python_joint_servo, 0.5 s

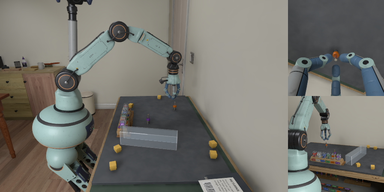R joints -11 37 77 -2 58 -78, 570 112 112, 1 0 -100, 0 100 0, 19, tips 0 -17 146, 15 9 146, -15 9 146. Torso joints 274. Base. Camera 392 -961 529, 0 93 -36, 100 0 -2
arm.servo_j([-0.191, 0.638, 1.342, -0.029, 1.017, -1.369])
arm.gripper.move(0.019)
arm.move_thumb(0.000, -0.017, 0.146)
arm.move_index(0.015, 0.009, 0.146)
arm.move_middle(-0.015, 0.009, 0.146)
torso.move(0.274)
base.move(0.000, 0.000, 0.000)

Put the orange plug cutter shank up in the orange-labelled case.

arm.servo_j([-0.202, 0.714, 1.247, -0.031, 1.035, -1.358])
arm.move_index(0.015, 0.008, 0.146)
arm.move_middle(-0.015, 0.008, 0.146)
